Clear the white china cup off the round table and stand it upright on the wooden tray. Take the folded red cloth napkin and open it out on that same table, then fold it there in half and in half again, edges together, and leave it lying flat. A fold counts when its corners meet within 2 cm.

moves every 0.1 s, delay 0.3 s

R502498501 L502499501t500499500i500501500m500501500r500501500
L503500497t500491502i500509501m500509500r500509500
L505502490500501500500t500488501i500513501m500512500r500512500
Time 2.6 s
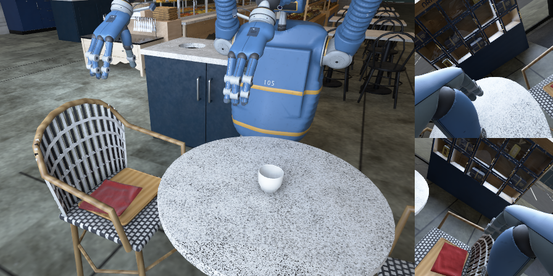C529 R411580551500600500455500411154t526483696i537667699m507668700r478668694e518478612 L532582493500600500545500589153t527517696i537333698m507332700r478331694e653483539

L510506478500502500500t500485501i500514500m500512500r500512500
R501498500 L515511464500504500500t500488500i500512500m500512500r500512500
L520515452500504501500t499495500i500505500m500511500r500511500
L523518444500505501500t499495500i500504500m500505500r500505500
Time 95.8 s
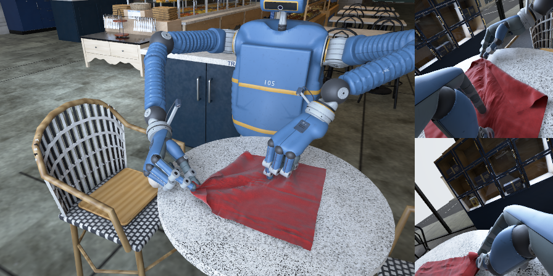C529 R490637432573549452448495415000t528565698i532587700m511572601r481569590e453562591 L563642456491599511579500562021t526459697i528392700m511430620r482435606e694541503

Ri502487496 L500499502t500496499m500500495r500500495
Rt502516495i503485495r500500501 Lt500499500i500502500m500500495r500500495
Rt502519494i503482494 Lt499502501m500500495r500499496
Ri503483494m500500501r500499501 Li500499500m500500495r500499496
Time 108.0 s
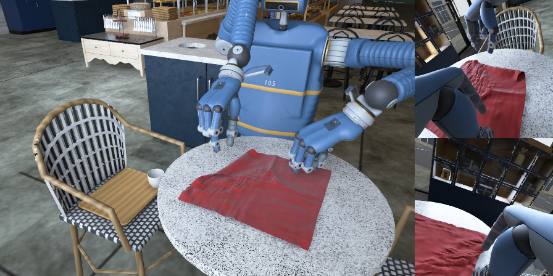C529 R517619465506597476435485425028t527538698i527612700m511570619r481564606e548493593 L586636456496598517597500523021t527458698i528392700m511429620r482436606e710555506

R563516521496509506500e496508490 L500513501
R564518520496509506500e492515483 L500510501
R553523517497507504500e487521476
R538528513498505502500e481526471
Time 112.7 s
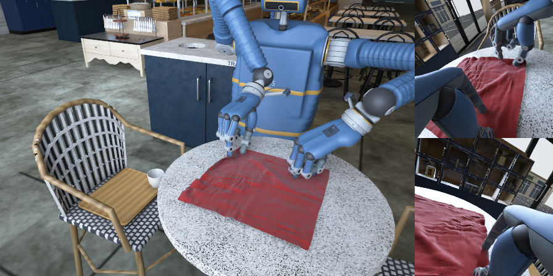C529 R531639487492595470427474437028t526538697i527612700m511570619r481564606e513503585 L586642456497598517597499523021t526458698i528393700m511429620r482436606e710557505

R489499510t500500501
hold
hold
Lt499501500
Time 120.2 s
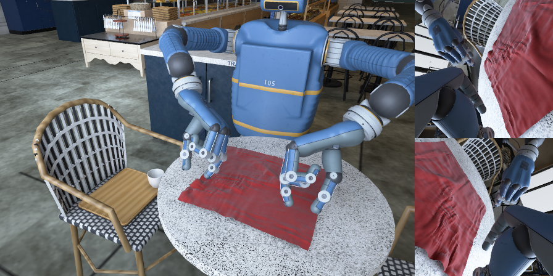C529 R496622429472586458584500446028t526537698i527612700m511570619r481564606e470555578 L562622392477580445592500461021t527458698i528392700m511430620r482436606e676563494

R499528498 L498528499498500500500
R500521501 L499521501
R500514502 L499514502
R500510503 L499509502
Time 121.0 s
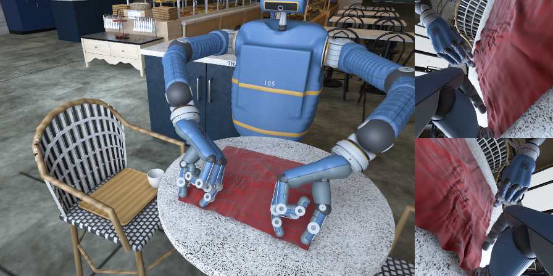C529 R493641423471585456584501445028t526537698i527612700m511570619r481564606e474567573 L558641387477579443592500462021t527458698i528392700m511430620r482436606e669574493

R500497503i500499500 L501496502
R500493503t500501500 L501493503
R502493506t501501500 L502492505
R503495508 L502494508
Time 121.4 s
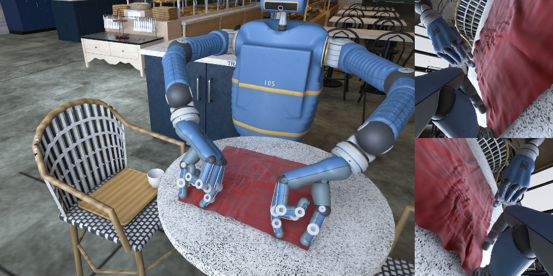C529 R493642423471585455584500445028t526537698i527612700m511570619r481564606e474567574 L558642387476578443592500462021t527458698i528392700m511430620r482436606e669575493

R503499508 L502498507
R502503505 L501503506
R501504503 L500504503
hold
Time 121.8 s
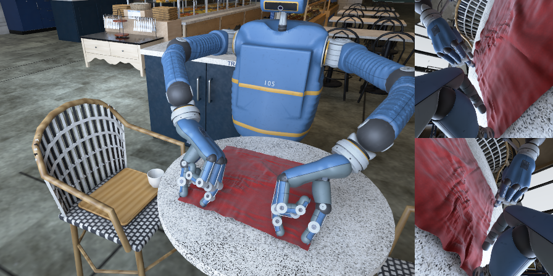C529 R494641424471585456584500445027t527538698i527612700m511570619r481564606e473566574 L559641388477578442592500462021t527458698i528392700m511430620r482436606e671574493

hold
R501501501t500505500i501496500 L498500502t500496500i501505500
R503501500t500506500i501495500 L496500503
R505501499t500506500i501494500 L494500504t500496500i501506500
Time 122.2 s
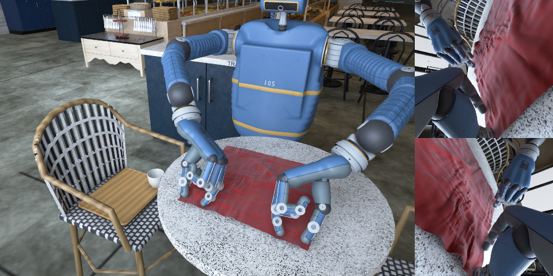C529 R494642424471585456584500445027t526538698i527612700m511570619r481564606e473566575 L559642389476578443592500462021t527458698i528392700m511430620r482436606e672574493

R505502499t500505500i501494500 L494501504t500496500i501506500
R506502499t500505500i500495500 L494501505i500506500
R506502499t500505500i501495500 L493501505t499497500i500506500
R507502499t500505500i501495500 L493501505t500496500i501506500
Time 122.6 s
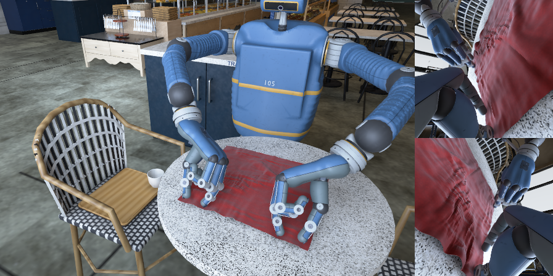C529 R495642424471585455584500445019t526544698i528607700m511570619r481564606e473566574 L558642389476578443592500462014t527454698i528397700m511430620r482436606e671574493

R507502499t500505499i501496500 L493501505t500496500i501506500
R507502499t500505500i500496501 L493502505t500496500i501505500
R507502499t500504500i500497501 L493502505t500496500i501505500
R507502499t500504500i500497500 L495502505t499496500i500504500
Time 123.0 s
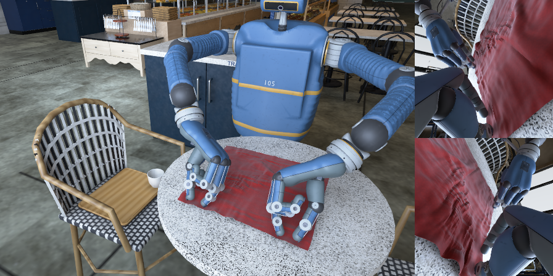C529 R497642422471585455584500445009t527550698i529599700m511570619r481564606e475566573 L556642390476578442593500462005t527449698i529406700m511430620r482436606e670574493

R508503499t500505500i501496500 Lt499496500i500503500
Rt499505500i500497501 Lt499496500i500503501
Rt500505500 Lt500495500
Rt500505500i500498501 Lt500495500
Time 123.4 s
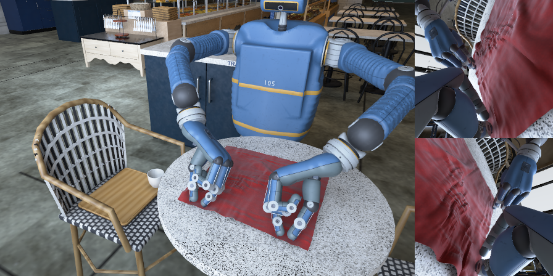C529 R498642421471585455584500445000t527555698i530592699m511570620r481564606e477566572 L554642390476578442593500462000t526444698i530414700m511430620r482436606e669573493

R502503504501499500500t500505500i500497501 Lt500495500
R502503504t500502500i500500501 Lt500495500
Rt501510497i502492497m500500498r500500498 Lt501497499i501502499m500501499r500500499
Rt500506499i500498499m500499495r500500495 Li500502499m500501497r500499497
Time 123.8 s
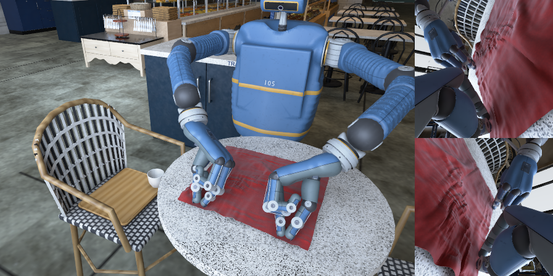C529 R499641420470584455583500445000t527562698i530586700m511570620r481564606e479567571 L554642390476578442593500462000t526439698i531416700m511430620r482436606e669573493

Rt500505499i500502500m500500496r500501496 Lt500497499
R501501504t500505499m500500499r500501499 L500501504t500496499i500504499m500500496r500499496
R503495507m500501502r500500502 L502495507m500500496r500499496
R505487512m500500503r500500503e498499501 L504487512i501503499m500500496r500500496e502499500
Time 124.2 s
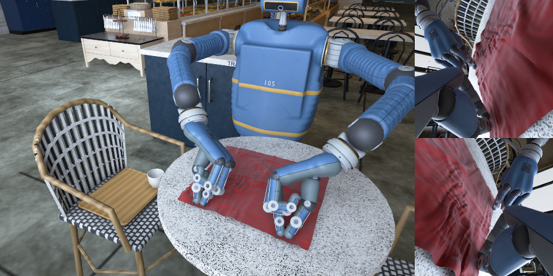C529 R500642420471585455584500445000t526561699i531581700m511569616r481564603e479567571 L554641390476578442593500462000t526438698i530416700m511430618r482435604e669573493

R508475518m500500503e491489506 L507475517m500500496r500500497e512492500
R509465521r500500502 L509464520t501497499e515486502
R509463521 L509462521e515485503
R508469519 L508469519
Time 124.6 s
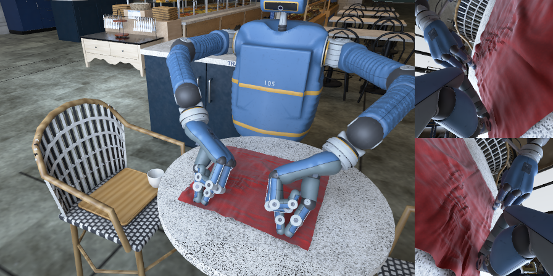C529 R501641422471585456584501446000t526561699i531582700m511570618r481565605e478566572 L554641392477579443593500462000t526437698i531416700m511430613r482434599e671573493

R505480513m500500501 L506481512t500498499i500503499
Lm500499499
hold
R500498502t500505499
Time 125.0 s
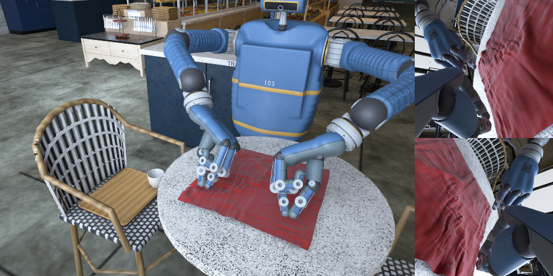C529 R503630428470584455584501446000t526561699i531582700m511570619r481565606e471557577 L557630398477578442593499462000t526437698i531415700m511430611r482434598e679567494

Rt500504499i499503501
hold
Ri500503500 Lr500500499
Rt500504499i500500499
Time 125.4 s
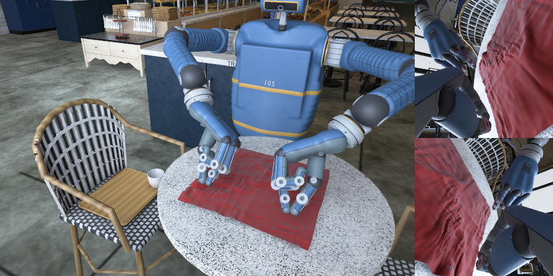C529 R504629428471585456584501446000t526561699i531582700m511570620r481565606e471555577 L558629399477579443592500462000t526438698i531416700m511429610r482434598e680565494

Rm500500499 Li500502499
Rt500503499i500502500 Lt500498499
Ri500503501 Li501502499
Rt500503499m500500501
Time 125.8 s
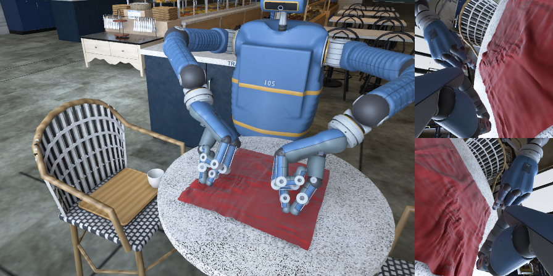C529 R504629428471585456584501446000t526561699i531583700m511570619r481565606e471555577 L558629399477579443592500462000t526438698i530415700m511429610r482434597e680565494

hold
Rt500503499i500500499m500501500
Rm500500499r500500499
hold
Rt501503499i500503501
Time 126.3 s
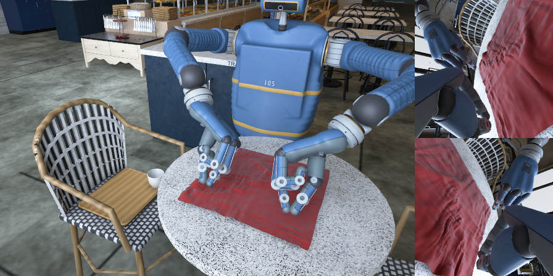C529 R504629428471585456584501446000t526562699i531585701m511570620r481565606e471555577 L558629399477579443592500462000t526438697i531415700m511429610r482434597e680565494

Ri500504501r500500501
hold
Rt500504498i500500499m500500499r500500499
Rt500503499i499502500
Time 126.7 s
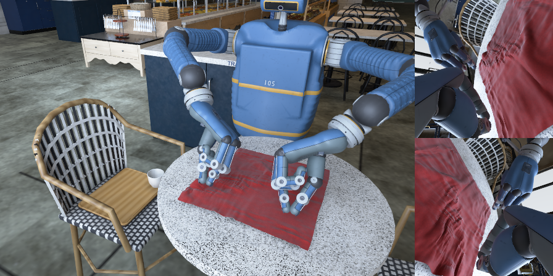C529 R504629428471585456584501446000t526562699i531584701m511570619r481565605e471555577 L558629399477579443592500462000t526438697i531415700m511429610r482434597e680565494

Rr500500499
Ri500503500
hold
Ri500504501
hold
Rt500503499
hold
Rt500500499i499506501 Lt500501500i500499500m500500501r500500501
Rt500490500i498513502m500500501r500500501 Lt500510501i498489502m500501504r500500504
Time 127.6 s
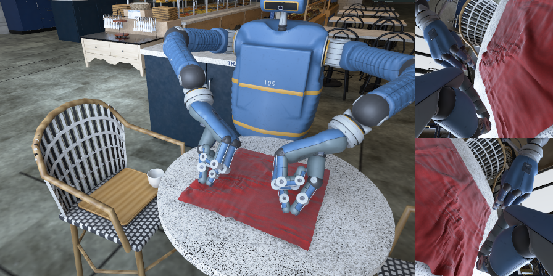C529 R504629428471585456584501446000t526561698i532583700m511570618r481565605e471555577 L558629399477579443592500462000t526438697i531415700m511429610r482434597e680565494

Rt501482500i497526501r500500502 Lt500518500i497481501m500501508r500501508
Rt500478500i496528501m500500502 Lt500522500i496475500m500500508r500501508
Ri497520499 Lt500515500i498484500m500500504
Rt500493500i499510499 Li499491499m500500502
Ri500503499
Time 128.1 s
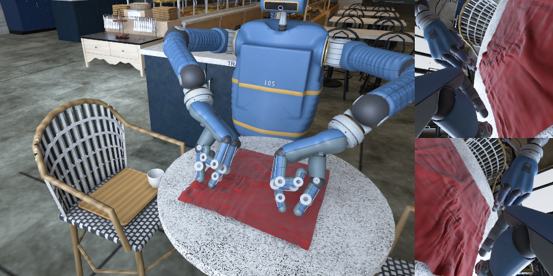C529 R504629428471585456584501446011t526548698i529599703m511570619r481565606e471555577 L558629399477579443592500462009t526451698i529401701m511430616r482435604e680565494

Rt501500500
Ri499500499
Rt500501500
Rt500501500
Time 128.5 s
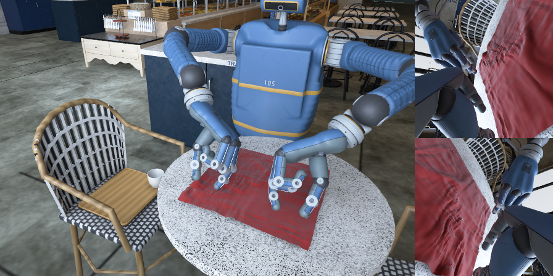C529 R504629428471585456584501446029t526537698i528613701m511570620r481565607e471555577 L558629399477579443592500462027t526462698i527388700m511430619r482435607e680565494

hold
R498500501 L499500500
R494504499499500499500 L500503496501500500500
R490508497499499498500 L500508491502501501500
R487511496t500501500 L500511488
R485512496499499498500 L500513487502502502500
R485513496499499498500 L500513487502502502500
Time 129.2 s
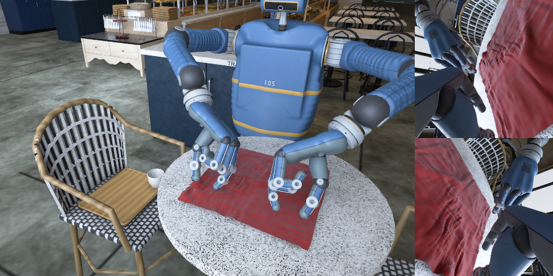C529 R503630428471585456584500446028t526538698i527613700m511570620r481565607e471556577 L558630398477579443592500462027t526462698i527388700m511430619r482435607e679566494

R485513496499499498500 L501512487
R486513496499498498500 L501512487502501501500
R488512497499499498500 L500512490501501501500
R491510498 L501510493
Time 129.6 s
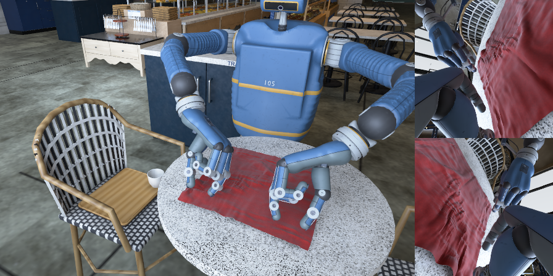C529 R498634426474585455585498447027t526539698i527613700m511570620r481565607e470561577 L558634393474580446591503460027t526462698i527388700m511430619r482435607e674570493

R495509499 L500509497
R497507501500500500500 L500507499
R499508502 L500506501
R499507502 L500507502
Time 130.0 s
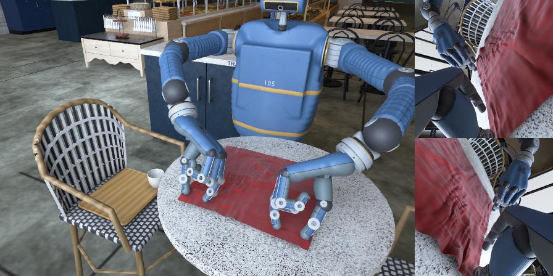C529 R495639424477586454585495448027t526539698i527613700m511570620r481565607e471567576 L558639390472581448591505458027t526462698i527388700m511430619r482435607e669574493

R499505502 L500506502
R500503502i500499500
Lt501499500
hold
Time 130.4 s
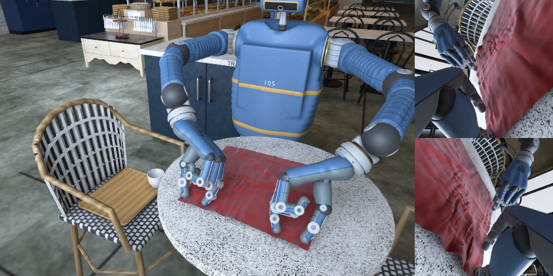C529 R494641424477586454585496448027t526539698i527613700m511570620r481565607e472569575 L558641389472580448591505458027t526462698i527388700m511430619r482435607e668576493

Rt502500500
Lt502499501
Rt503500500i500499500
R501502501 L498501502t503500501
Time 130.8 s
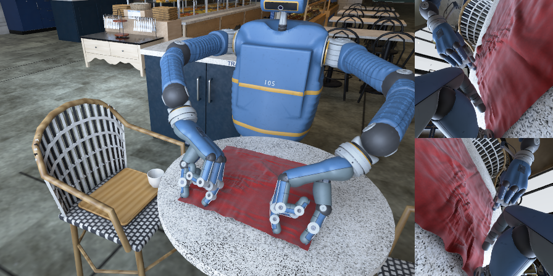C529 R495642424476586454585496448026t525539698i527612700m511570620r481565607e472569575 L558642389472580447591504459026t525461698i527388700m511430619r482435607e668576493

R503502500t503499501 L495501503
R506502499 L493501505t503500500
R508502498t503500501 L491501506
R507502498 L491501506
Rt504504500 Lt504497499
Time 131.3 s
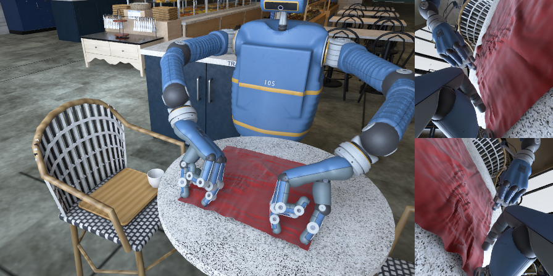C529 R495642424476586455585497448027t525538698i527612700m511570620r481565607e473569574 L558642389473580447591504459026t525461698i527388700m511430619r482435607e668576493

R504502500 L496501504t505496499
Rt505506499 Lt505495499
Rt505507499 Lt505495500
R502502502t505508499 Lt505495500
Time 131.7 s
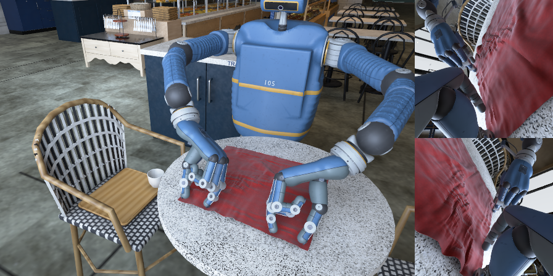C529 R496641423475586455585497448031t525534699i527612700m511570620r481565607e475569573 L556642390473580447591503459029t525464698i527388700m511430619r482435607e667576493

hold
R502498503t506507499 L499496504t505495500
R503490504t506507499 L499489505
R503482506499502497500 L501481506502498501500t505496500
R500476509500505496500t504504499 L504475506504494502500
